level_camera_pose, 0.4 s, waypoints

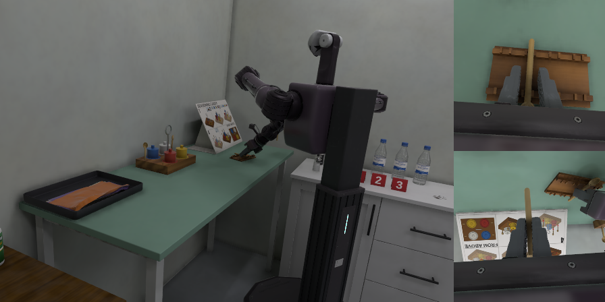R 323 331 1848, -67 71 20, -28 0 -96, 7. L 129 460 1759, -55 71 45, 63 0 78, 22. Base. Camera 489, 2 25 97, 100 -8 0
R581583712433571520472500404007 L532615690445571545563500578022 B500500500

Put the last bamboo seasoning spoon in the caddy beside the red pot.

R581583712433571520472500404000 L532616690445571545563500578000
